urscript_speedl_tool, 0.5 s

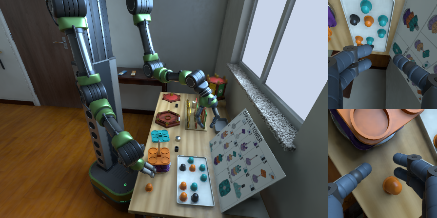R -57 670 516, 49 85 22, 81 -34 -47, 31, tips 0 -24 146, 12 23 147, -12 24 147. L 224 501 670, -4 87 -50, 100 0 -8, 30, tips 0 24 146, 12 -23 146, -12 -23 147. Base. Camera 722, 1 53 85, 100 -3 0

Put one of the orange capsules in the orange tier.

speedl(in_tool([-0.024, 0.021, -0.007, 0.40, -0.10, -0.59]), a=5) # right
rq_move(193) # right
set_thumb([0.000, 0.000, 0.000]) # right
set_index([0.000, 0.000, 0.000]) # right
set_middle([0.000, 0.000, 0.000]) # right
speedl(in_tool([0.000, 0.000, 0.000, 0.00, 0.00, 0.00]), a=5) # left
rq_move(194) # left
set_thumb([0.000, 0.000, 0.000]) # left
set_index([0.000, 0.000, 0.000]) # left
set_middle([0.000, 0.000, 0.000]) # left
set_base([0.000, 0.000, 0.000])
